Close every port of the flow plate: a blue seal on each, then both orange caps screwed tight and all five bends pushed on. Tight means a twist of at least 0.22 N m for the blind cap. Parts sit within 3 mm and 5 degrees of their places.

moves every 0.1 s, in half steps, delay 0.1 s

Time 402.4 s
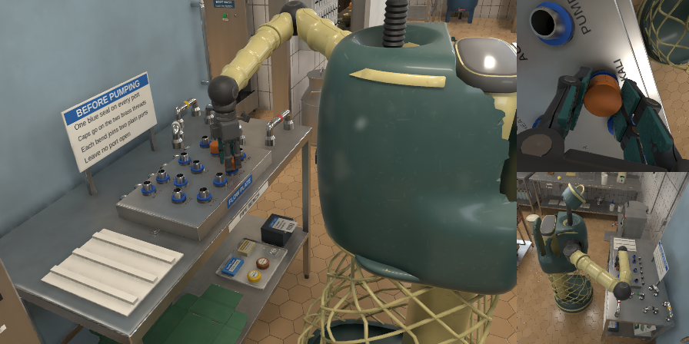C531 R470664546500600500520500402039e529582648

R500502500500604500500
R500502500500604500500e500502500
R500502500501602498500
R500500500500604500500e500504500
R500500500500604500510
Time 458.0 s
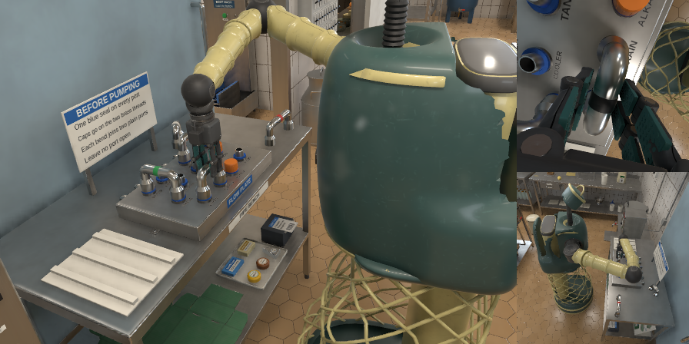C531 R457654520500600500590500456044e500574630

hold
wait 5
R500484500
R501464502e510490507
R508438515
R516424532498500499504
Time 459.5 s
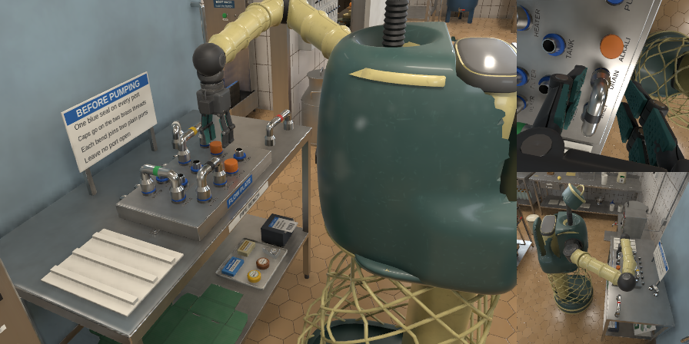C531 R465638538500600500589500455050e523571643

R548502600e625534550
R549500602502502501500
R548500604502504499500
R548500600
R546502599
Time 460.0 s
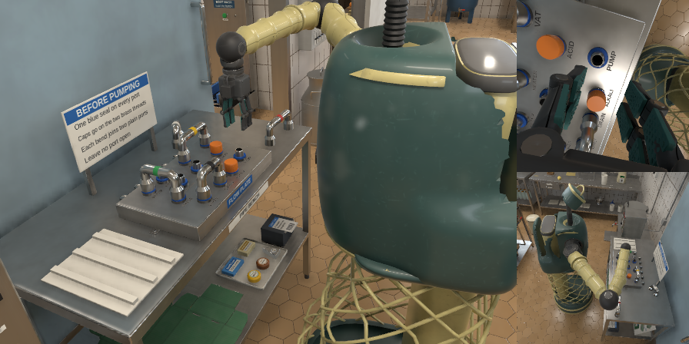C531 R478638565500600499588500453050e558580656

R546500599502502501500
R547500602
R549500602501502498500
R547500602
R546500599502502499500
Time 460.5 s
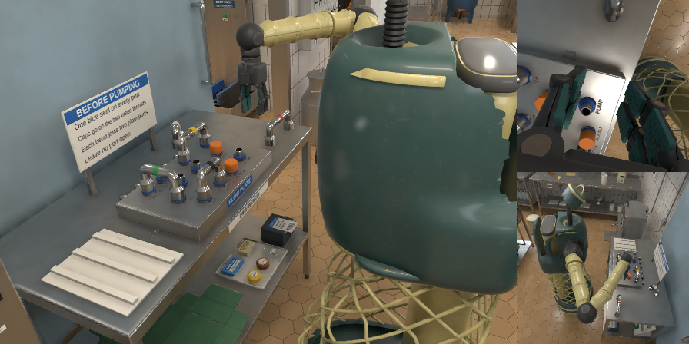C531 R491638592500600499587500451050e592592657

R548502600502504499500
R547502602
R547502602e584536477
R546510597502502499500
R543526588
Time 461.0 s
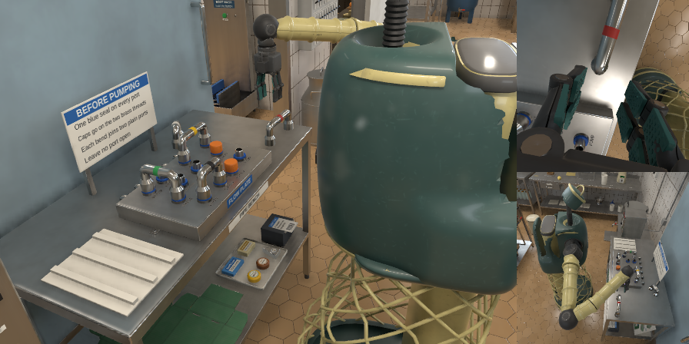C531 R505639622500600499586500450050e622606650

R527558558
R511584526
R504576507
R502550501
R501522498
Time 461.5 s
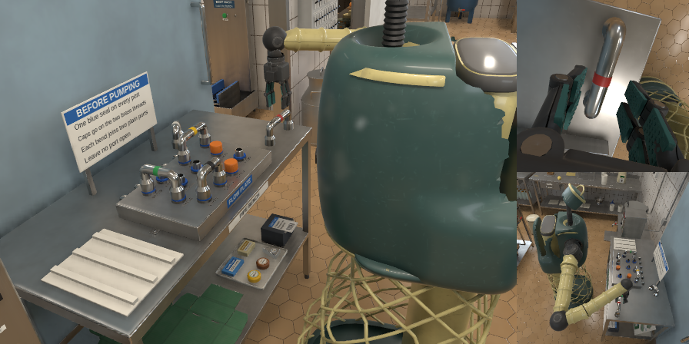C531 R510654632501600499586499449050e629609647

hold
hold
hold
R497506497
R497512497
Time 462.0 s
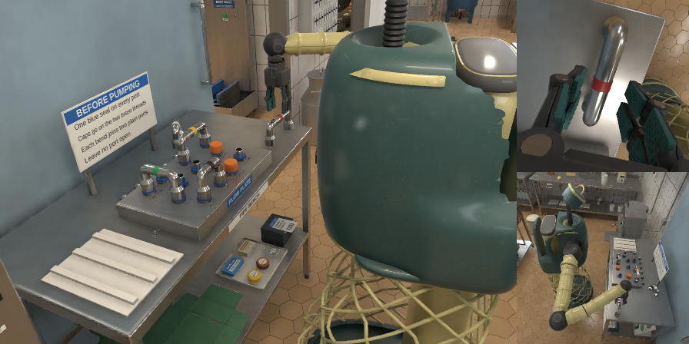C531 R510657632500600500586500449050e629609647

R499518498
R499524498
R501534498
R502542501
R502538501
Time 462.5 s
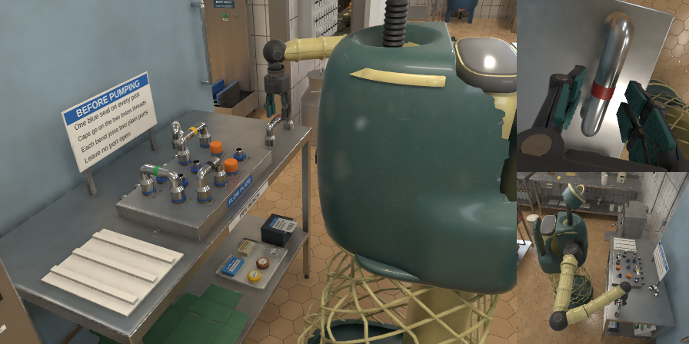C531 R510665632500600500586499449050e629609647

R501526498
R499512498
hold
hold
R501498498500500500466
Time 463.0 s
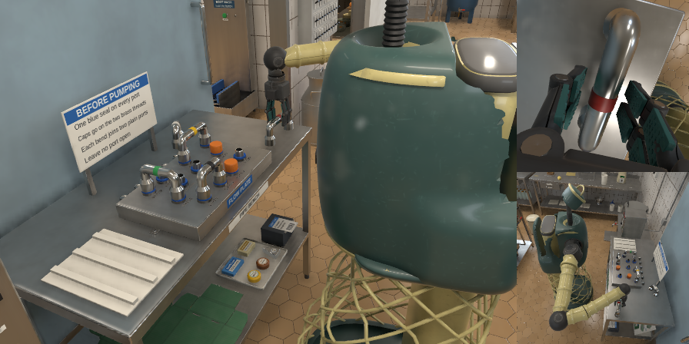C531 R510669632500600500586500449050e629609647

hold
hold
hold
hold
hold
R500482500
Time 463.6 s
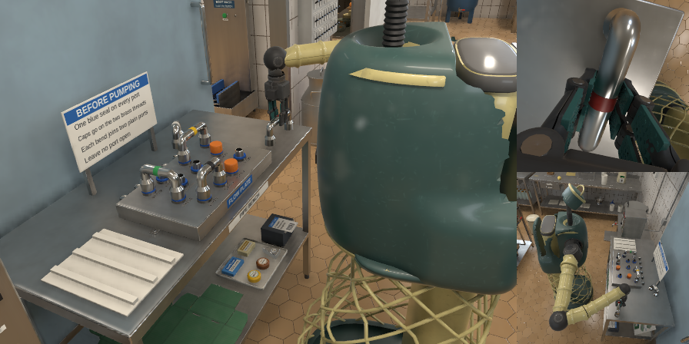C531 R510669632501600500586499449027e629609647

R500462500
R499430498
R497402495
R493388489
R486394477500502500500
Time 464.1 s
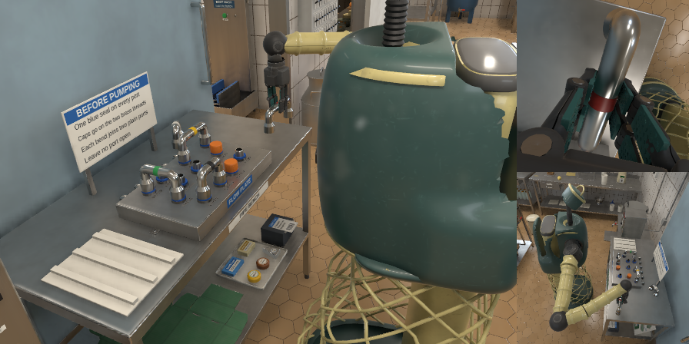C531 R510653632500600500586500449027e629609647

R465422450500510500500
R447456424500518500500
R437482408501522498500
R436492406500522500500
R437494404500520500500
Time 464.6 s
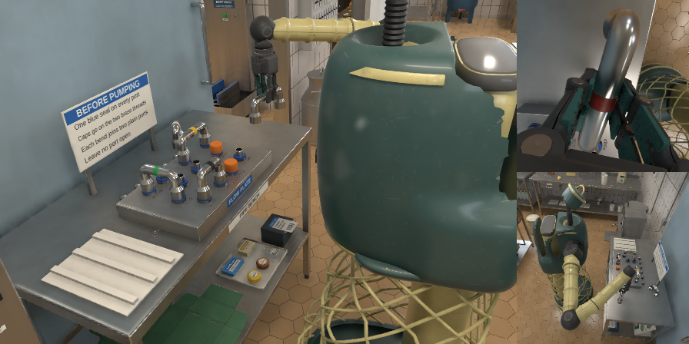C531 R497640613501600500577500436027e608599655

R439496405500520500500
R437498408499522502500e398462514
R437498408499522502500e388460506
R438498407499520502500e379458500
R436494406499520502500
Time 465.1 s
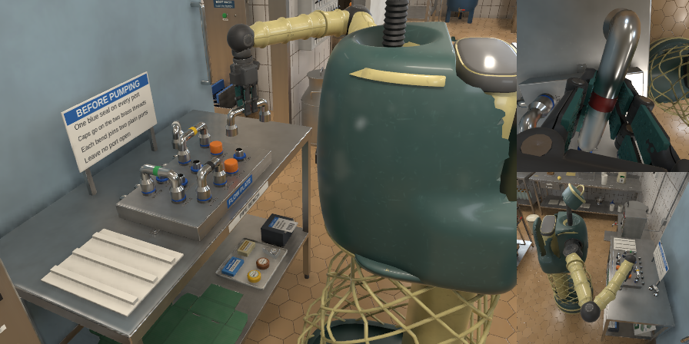C531 R480640589500600501563500422027e578587658

R437496404499520502500
R438498407500522500500
R441504410498522499500
R448514422498520501500e399482474
R467524449499512502500
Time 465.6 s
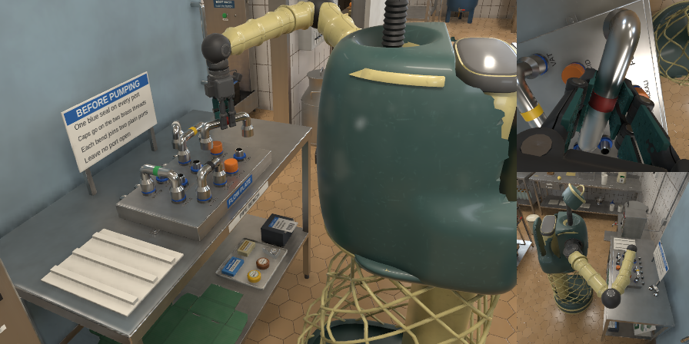C531 R465641568501600500548500412027e551578654

R486526477
R496518493
hold
hold
hold
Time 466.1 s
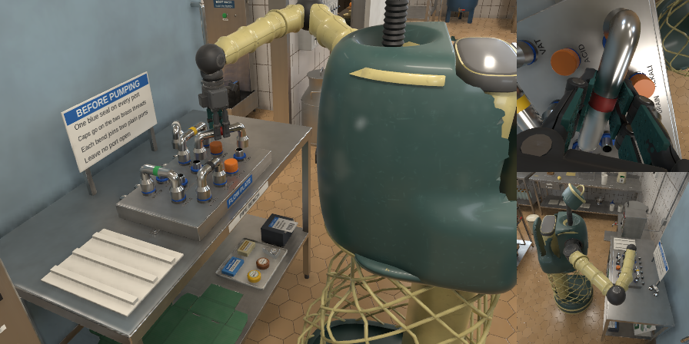C531 R461646563500600500545500411027e542579652

R493496494
R489498488
R486500485
R486502485500498500500
R492506491
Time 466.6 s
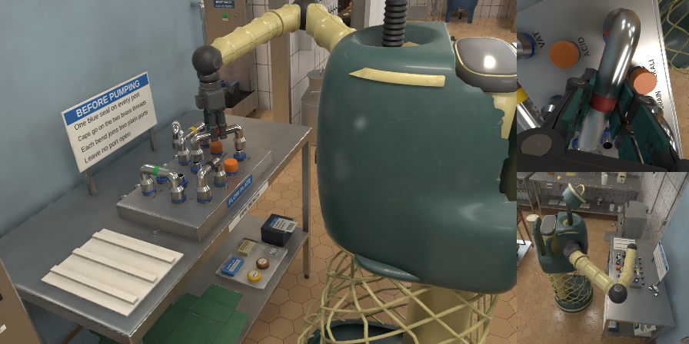C531 R458646560500600500545500411027e537578650

R497512497
R501518498
R501522498
R501520498
R500518500
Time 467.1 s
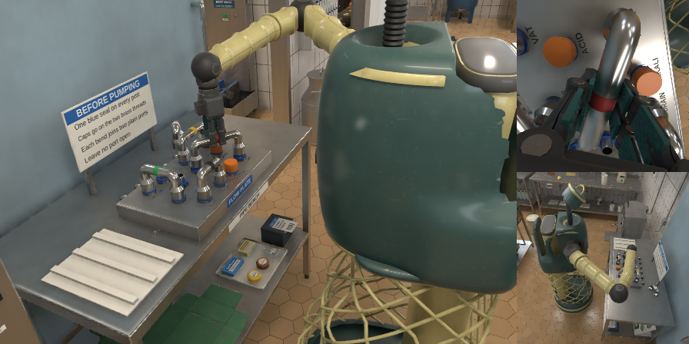C531 R458651560501600500545499411027e536579650

R500514500
R500510500
hold
hold
R500504500
R501502498500500500519
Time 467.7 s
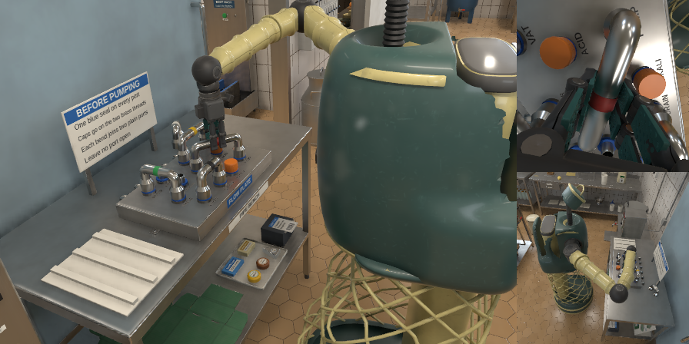C531 R458653560500600500545500411027e536580650

hold
hold
hold
hold
R500498500
hold
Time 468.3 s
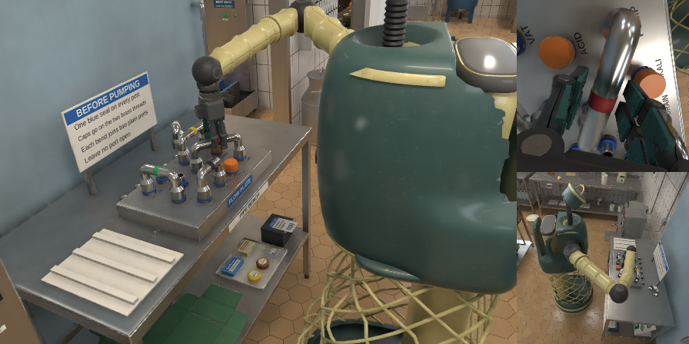C531 R458653560500600500545500411046e536580650

hold
hold
R501484498
R500464500e504492499
R498434501e507480498
R494414507500498500500e513472500
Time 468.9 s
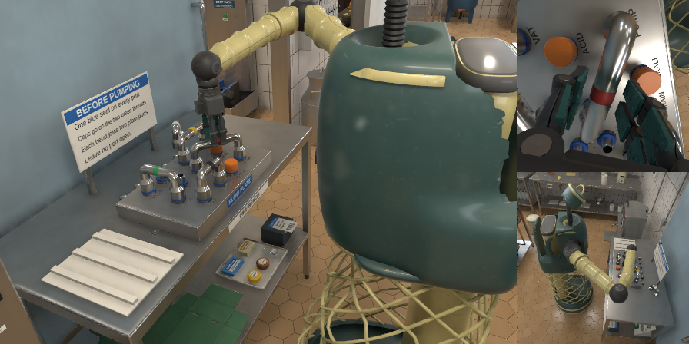C531 R458646560500600500545500411046e537578650

R480420525500488500500e513478500
R465442548501474498504
R452470571501464498500
R442492583500458500500
R438500588500456500500
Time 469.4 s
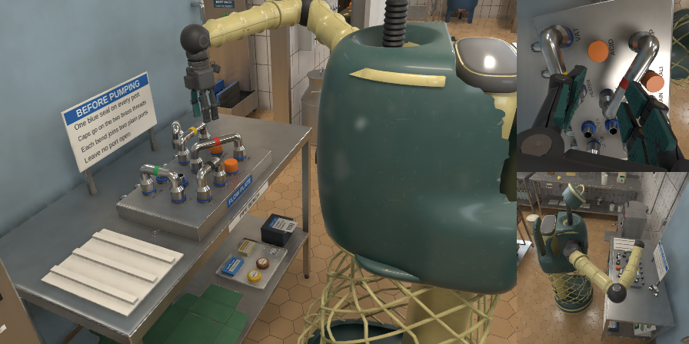C531 R448633575501600499566499425050e541576651

R438500590502454501500
R438502588502454501500
R438502588501456502500e494514500
R438502588501456502500e490514499
R438502590501456502500e486512498
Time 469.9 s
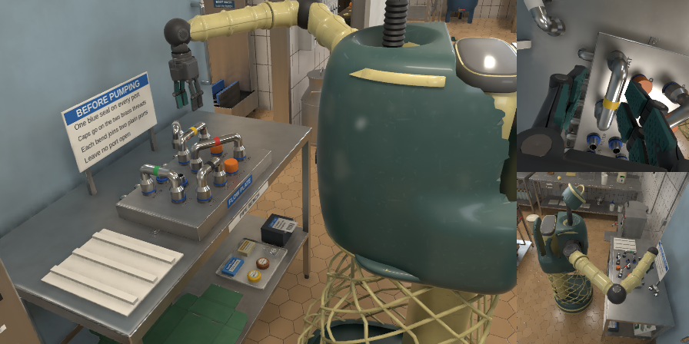C531 R433633597501600499589499455050e541578651

R439502586502456501500
R437500588502454501500
R437500586501454502500
R442508583501456502500
R456536564504466501500
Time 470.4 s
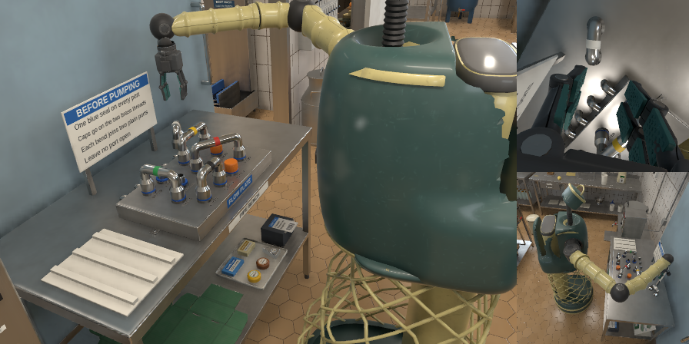C531 R417633621501600499600499496050e534579650

R468566545504478501500
R484588520
R496594505e495538503
R501574498e497536503
R501550498e499522502
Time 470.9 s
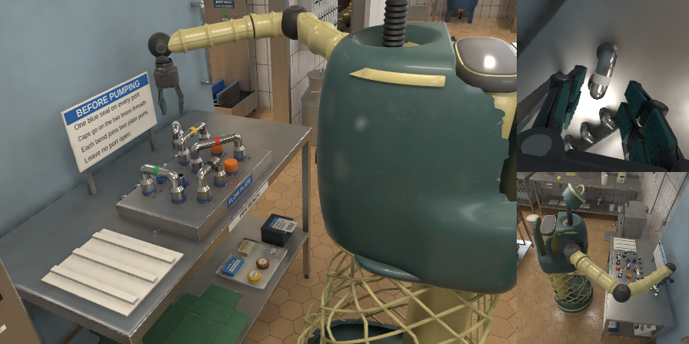C531 R411654629501600500600499509050e529587649

R501522498
R501506496
hold
hold
R501504498
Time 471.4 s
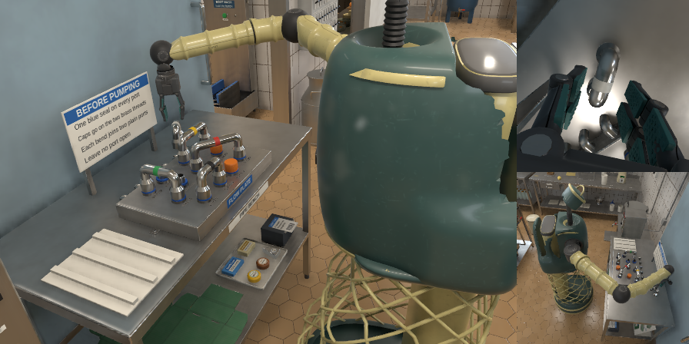C531 R411657629500600500600500509050e529588649

R501510498
R501512498500498500500
R501514498
R501518498
R501524498
